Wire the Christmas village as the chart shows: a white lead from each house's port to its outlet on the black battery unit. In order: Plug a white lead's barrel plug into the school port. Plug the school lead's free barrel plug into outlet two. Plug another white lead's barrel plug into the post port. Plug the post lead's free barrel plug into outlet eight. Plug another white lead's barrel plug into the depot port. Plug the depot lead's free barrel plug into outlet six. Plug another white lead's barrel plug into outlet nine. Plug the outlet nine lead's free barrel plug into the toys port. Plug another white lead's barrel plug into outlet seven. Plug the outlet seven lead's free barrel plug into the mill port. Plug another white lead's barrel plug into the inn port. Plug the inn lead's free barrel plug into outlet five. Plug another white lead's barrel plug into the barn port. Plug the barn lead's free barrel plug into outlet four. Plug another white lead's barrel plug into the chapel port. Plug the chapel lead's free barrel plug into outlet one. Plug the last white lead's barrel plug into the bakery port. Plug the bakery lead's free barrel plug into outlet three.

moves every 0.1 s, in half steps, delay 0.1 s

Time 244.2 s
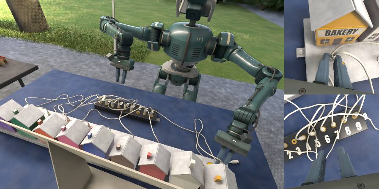C538 R481609411490597480411500545024e452559489 L584638316459573445420500559010e657583400

L508500486
L501500498
L491500516
L485500528
L483498534
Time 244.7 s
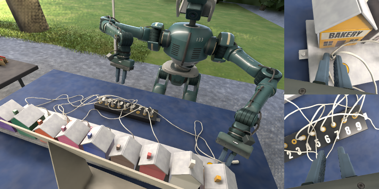C538 R481609411490597480411500545024e452559489 L583638317460573445419500559010e658583400

L484500532e508488501
L487500525
L491500516
L497500507
L498500504
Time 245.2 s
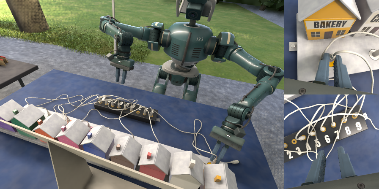C538 R481609411490597480411500545024e452559489 L580638323460573445419500559010e659581400

hold
hold
L500504500
L500508500
L500512500503500499500
L502516501
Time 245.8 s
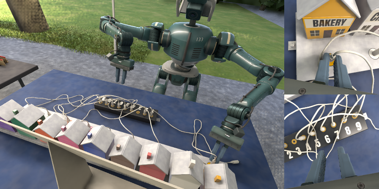C538 R481609411490597480411500545024e452559489 L580638323460573445419500559010e659582400

L501520503503500497500
L503524503
L503528503
L505530504
L505532504506500496500
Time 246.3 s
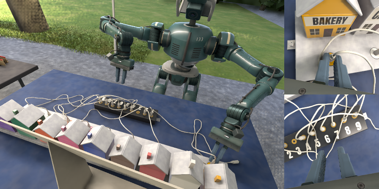C538 R481609411490597480411500545024e452559489 L580640323459573445419500559010e659583400

L503534503
hold
hold
L503522503504500495500
L503508503503500497500
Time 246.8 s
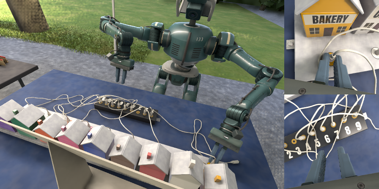C538 R481609411490597480411500545024e452559489 L580641323459573445419500559010e658583400

L501502503503500499500
L502496501500500500500
hold
hold
L500500500
hold
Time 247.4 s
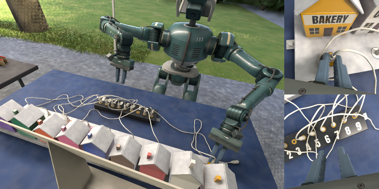C538 R481609411490597480411500545024e452559489 L580641323459573445420500559010e658583400

hold
hold
R476500509509500495500 L500500500500500500514
R449500517517500490500 L503496503
R426500524525500487500 L511476516
R414500527528500486500 L519450526
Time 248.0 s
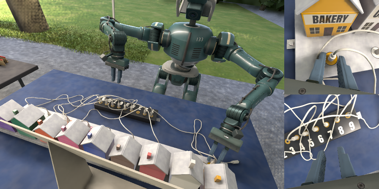C538 R471609414495600492411500545024e452560491 L581639324460573445420500559024e660582401

R413500529519500491500 L525422533
R425502526508500497500 L523408532
R443500521e496506514 L517408525e531456514
R459500513e498498514 L512418518
R480500506 L508436512
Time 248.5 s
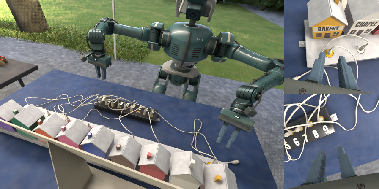C538 R453609419500600501411500545024e451562495 L586616332460573445419500559024e670572405

R495500502 L506456507
L504480502
L500494500
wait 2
L500500500 B501500500
B509496500
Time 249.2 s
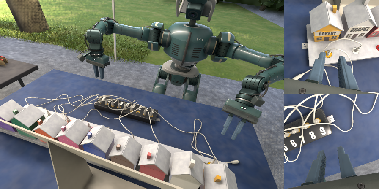C538 R452609420499600500411499545024e450562495 L587610332460573445420500559024e671570405

B521490500
B530486500
B528487500
B516492500
hold
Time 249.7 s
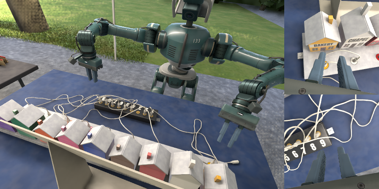C538 R443609410500600501411499545024e442562485 L578611323460573445420500559024e662570395

hold
hold
hold
hold
hold
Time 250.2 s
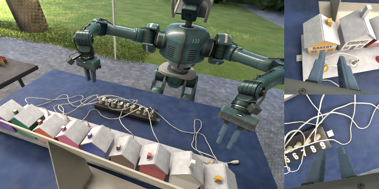C538 R444609410499600500411499545024e442562485 L578610323460573445420500559024e663570396

L510500502510508493500
L521500507520516485500
L530500511525522478500
L535502515530528472500
L537504514532530468500
